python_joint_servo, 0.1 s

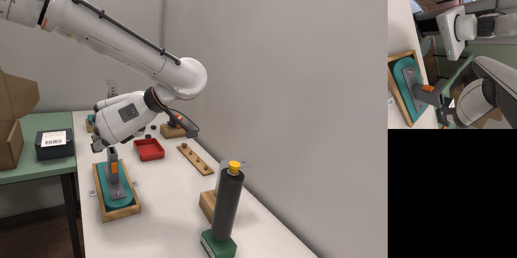R joints 15 24 92 -23 137 96, 508 32 178, 12 71 -70, -99 6 -12, 29, tips 21 32 176, 21 102 178, 9 62 99, -14 58 89, -31 56 80. Torso joints 378. Base. Camera 252 -506 494, 68 62 -40, 70 -71 10
arm.servo_j([0.253, 0.416, 1.606, -0.404, 2.384, 1.682])
arm.gripper.move(0.029)
arm.move_thumb(0.021, 0.032, 0.176)
arm.move_index(0.021, 0.102, 0.178)
arm.move_middle(0.009, 0.062, 0.099)
arm.move_ring(-0.014, 0.058, 0.089)
arm.move_little(-0.031, 0.056, 0.080)
torso.move(0.378)
base.move(0.000, 0.000, 0.000)

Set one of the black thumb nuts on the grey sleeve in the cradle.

arm.servo_j([0.164, 0.427, 1.523, -0.546, 2.448, 1.495])
arm.gripper.move(0.030)
arm.move_thumb(0.021, 0.031, 0.176)
arm.move_middle(0.009, 0.062, 0.104)
arm.move_ring(-0.014, 0.058, 0.092)
arm.move_little(-0.030, 0.056, 0.082)
